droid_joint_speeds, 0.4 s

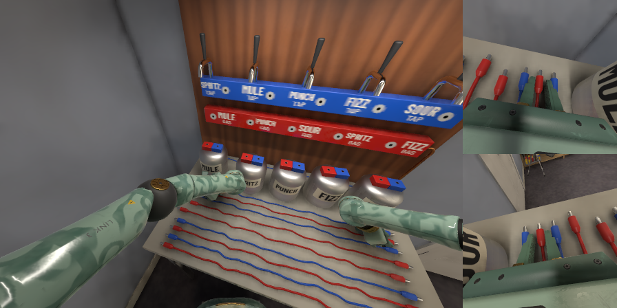R joints 54 63 -96 91 78 -118 15, 312 -554 15, -23 -76 -60, -96 29 -1, 21. L joints 68 -9 -114 40 83 -114 -5, 534 137 15, 28 74 -61, 94 -35 1, 20. Torso joints 372. Base. Camera 136 -1 613, 72 -1 -69, -2 -100 0

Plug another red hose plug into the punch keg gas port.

[0.01, 0.01, 0.00, 0.00, 0.00, 0.00, -0.01, 1.00, 0.00, 0.01, 0.00, 0.02, 0.01, -0.01, 0.01, 1.00, 0.000, 0.000, 0.000, 0.000]
